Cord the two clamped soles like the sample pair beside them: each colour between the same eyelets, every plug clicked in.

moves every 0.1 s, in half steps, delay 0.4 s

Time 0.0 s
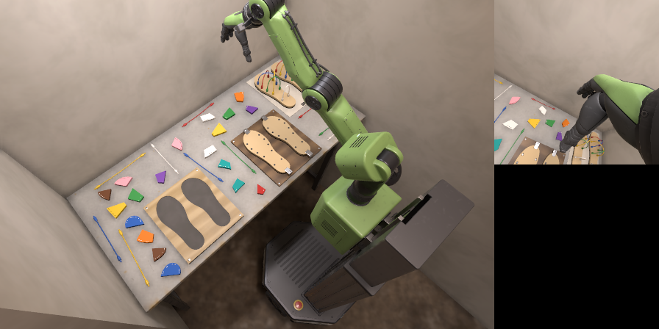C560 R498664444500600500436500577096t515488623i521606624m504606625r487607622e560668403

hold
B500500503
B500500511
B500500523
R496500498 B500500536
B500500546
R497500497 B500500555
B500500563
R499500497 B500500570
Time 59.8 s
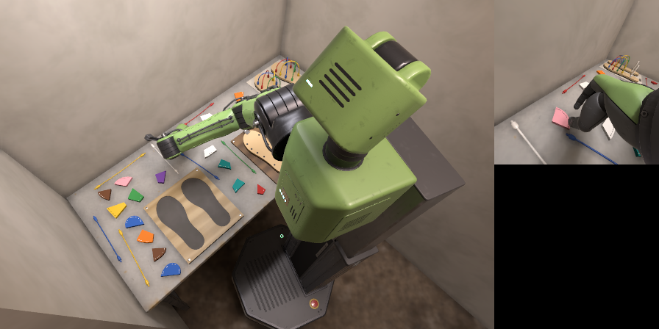C560 R435760423474594522546492589010t515529624i515564625m506544575r490540566e503697405

B501500511
B498500527
R501498498 B499500545
B499500558
B500500566
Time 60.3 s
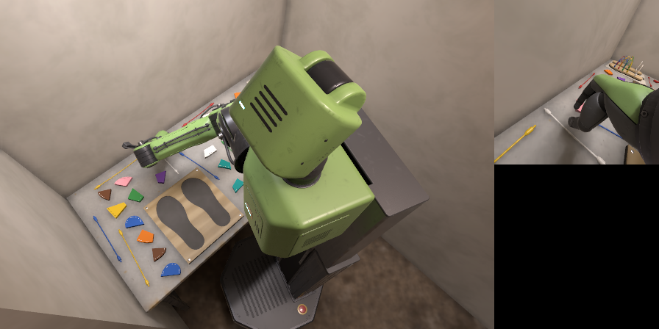C560 R422760416475594522545491589010t515529624i515564625m506544575r490540566e491697400

R501498498 B500500570
B500500568
B500500563
R498502499500498500500 B500500552
R498502499 B500500539
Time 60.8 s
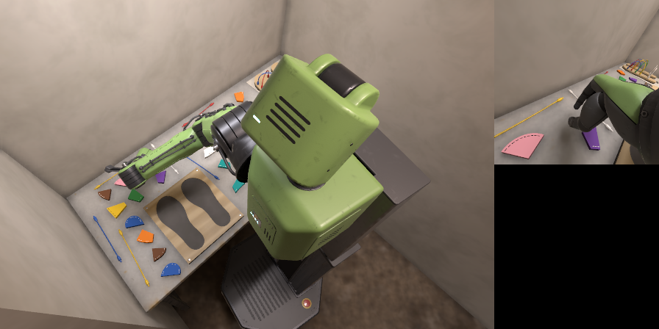C560 R403760389470594516525491596010t515529624i515564625m506544575r490540566e475697388

R501500503500500500500 B500500522
B497500507
R503500503 B486500499
B470500498
B456500499
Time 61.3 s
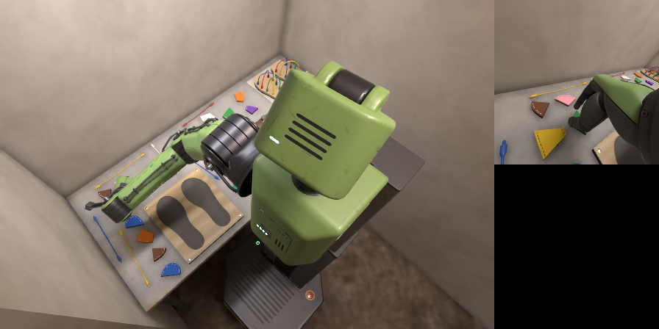C560 R393760364468594511508491599010t515529624i515564625m506544575r490540566e463697376

B448500500
B448500500
B454500500
B466500500
B483500500
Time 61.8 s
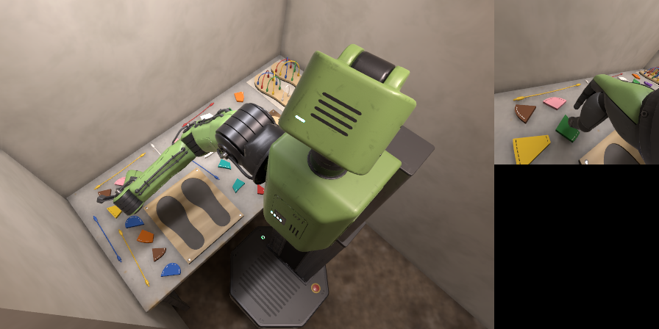C560 R405760377468594511508491599010t515529624i515564625m506544575r490540566e475697388

B496500495
B501500482
B501500464
R502500505 B500500448
B500500437
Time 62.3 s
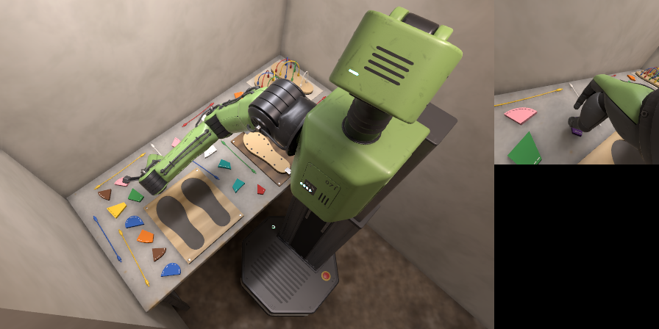C560 R416760388468594511508492599010t515529624i515564625m506544575r490540566e486697399

B500500432
R501500498500502500500 B500500430
B500500434
B500500442
B500500454
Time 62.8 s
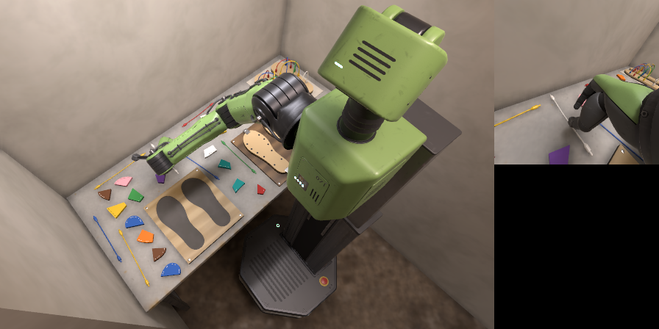C560 R426760412470594516524491597010t515529624i515564625m506544575r490540566e495697409

B500500470
R499498497 B500500487
R497498497500498500500
hold
hold
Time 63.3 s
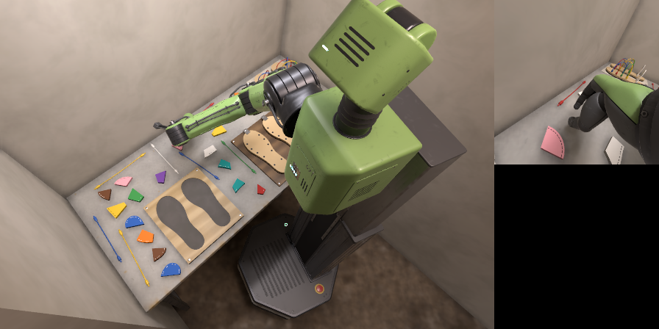C560 R446761440474594522546491589010t515529624i515564625m506544575r490540566e514697423

hold
hold
Rt499497501i499506501
Rt499485503i499518503
Rt499471502i499532501
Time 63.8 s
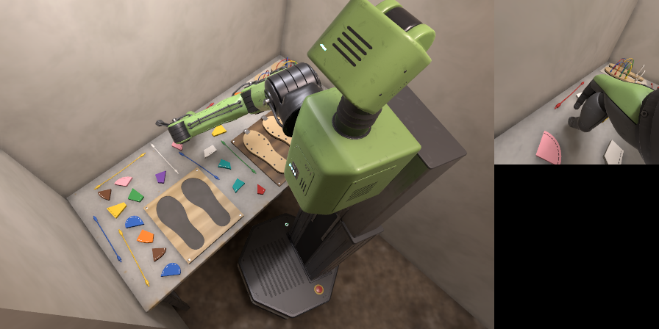C560 R446760440474594522545491589010t515529624i515564625m506544575r490540566e515697423

Rt500465498i500534497
Rt501472496i501524495
Ri501512497
hold
hold
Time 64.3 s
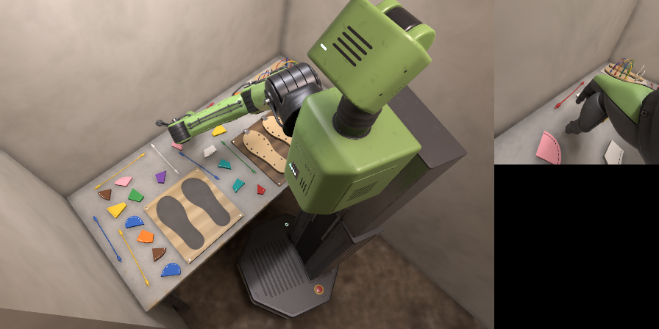C560 R446760440474594522545491589050t514503626i514594627m506544575r490540566e515697423

hold
R496504494498502499500t500508501i500497501
R491506487495502496500t500516501i500489502
R489508482496502494500t500516498i500489501
R489508482494504493500t500513493i500487499
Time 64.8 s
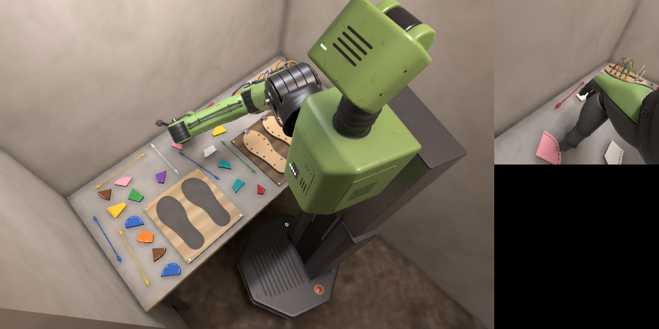C560 R446760440474594522545491589072t515488623i515606624m506544575r490540566e515697423

R489508482494504493500t501513484i500489491
R487508481494504493500t500510485i500486484
R483508475493506492500t501512489i501489484
R480506471493506492500t500512496i501490491
R479506468491506491500t501511499i501490497
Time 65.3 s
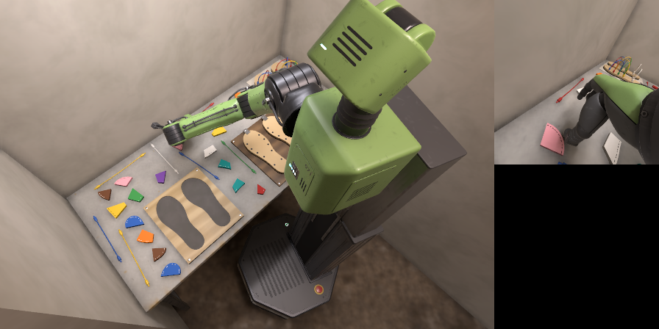C560 R443762436480596519547493588041t516509617i515588623m506544575r490540566e510699418

R479506468491506491500t501509500i501489500
R483508470491504491500t500498499i500499499m500500499r500500499
R488510473492504490500t500500499i500498499m500500497r500500497
R490510473492504490500t500499500i500496500m501500500r500500499
R490512473493506492500i501495500m500500501r500500501
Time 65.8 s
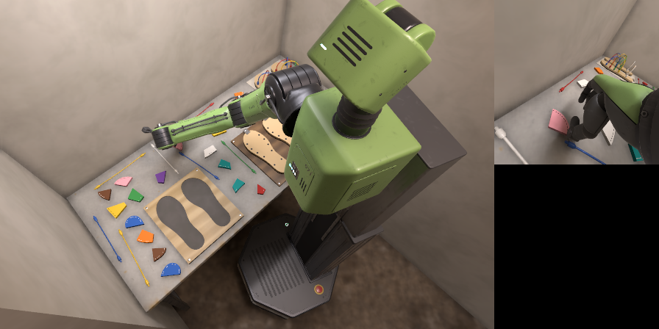C560 R438764428488598513551495586015t517526607i517570608m506544575r490540566e502701410

R492512474493504492500t501504500
R494510475493504492500t500502499i500499499r500500501
R498508481494502493500t500502500i500499500
R500506487497502497500t500499500i500498500
R500506491497502497500t500502499i500496499m500500498r500500498
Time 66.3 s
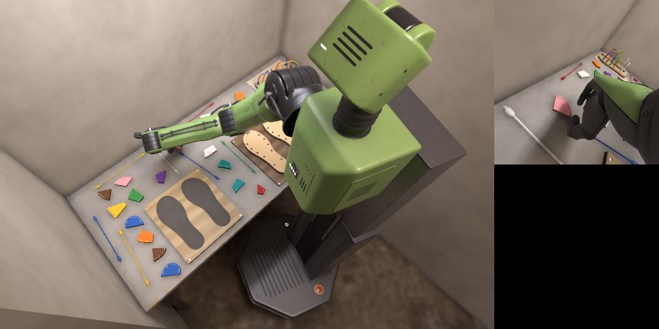C560 R436768421497600506555497584013t517527607i518565608m506544574r490540566e495702402

R500506491t500501500i500499500m500499500r500501500
R500504491499500497500i500501500m500500501r500500501
R501504494499500497500m500500501r500500501
R500504496
hold
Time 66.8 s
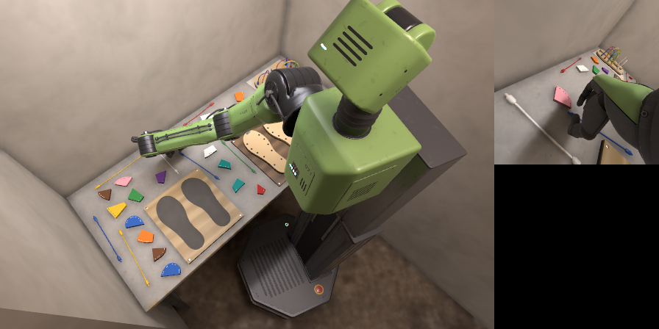C560 R436769417501600502556497583009t517530606i518563607m506543573r490540565e492702399

R501500498500500500500
R501500498
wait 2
R501500498
hold
R500502500
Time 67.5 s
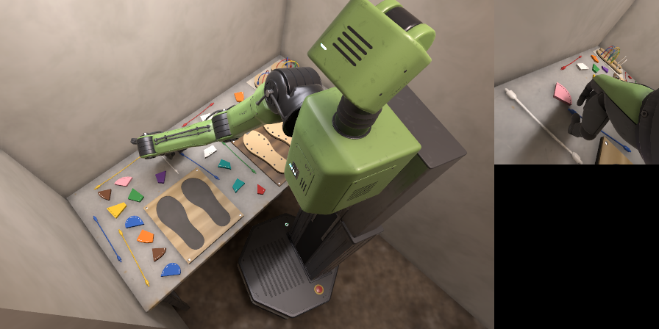C560 R436770416503600501556498583010t517529606i518565607m506543574r490540566e491702398

R505510503
R513520506
R515528509
R514530509
R509528504
R505522503497500501500
R502516501
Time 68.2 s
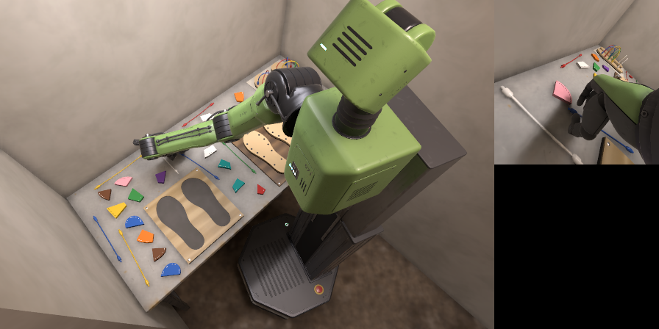C560 R438774417503600501556497583010t517529606i518565607m506543574r490540566e492702398

R500510500
R501506498
hold
hold
R500500500
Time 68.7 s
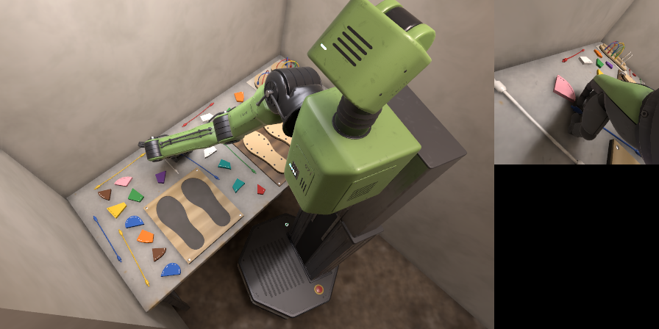C560 R439780418502600500556499583010t517529606i518565607m506543574r490540566e492703397

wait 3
R500502500t501500500
hold
Ri500500501
Rt500505501i500496501
hold
Rt500504500i501495500
Rt500502500i501495500
Ri501495500
Rt500501500i500496500
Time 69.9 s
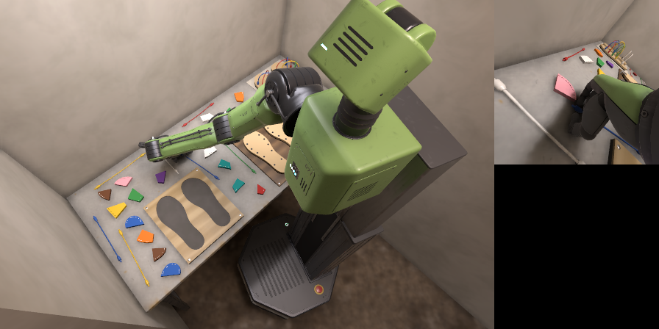C560 R439780417502600500556499583006t518532606i518563608m506543574r490540566e492703397

Ri499500500
Rt500500499i500499499
Rt500502498i500498499m500500497r500500497
hold
Rt500503499i500496499m500500497r500500497
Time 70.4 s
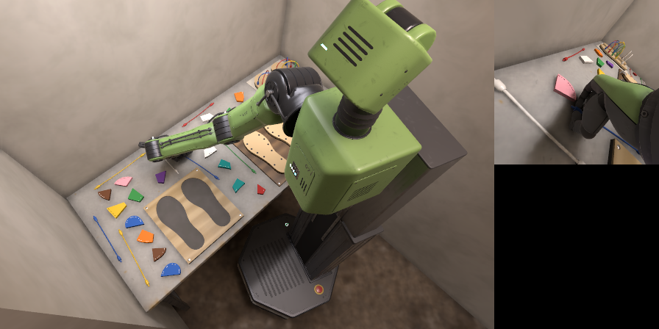C560 R439780417502600500556499583001t518535607i519557608m506543574r490540566e492703397

Rm500500497r500500497
R500502500m500500497r500500497
Rt501503499m500500497r500500497
Rm500500497r500500497
Rm500500497r500501498
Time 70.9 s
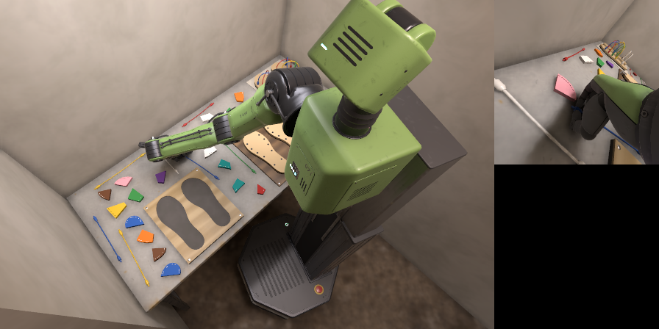C560 R440780418502600500556499583000t517535606i519556607m506543571r490540563e492703397

hold
hold
R500496500m500501499r500501499
R500488500
R500470500504498500500
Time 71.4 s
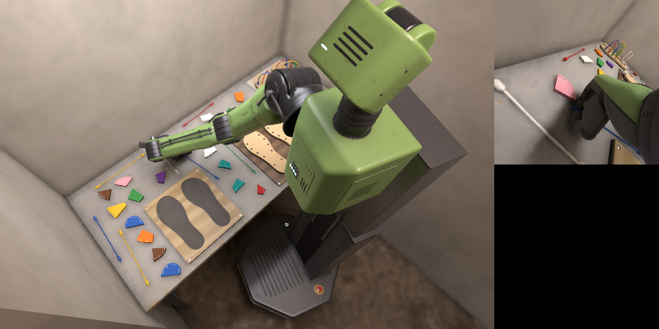C560 R440780418502600500556499583000t518535606i519556607m506543566r490541558e492703397

R501452498505496503500
R503438497508494506500
R509432495508492510500
R515430491508488512500
R519430491509488515500
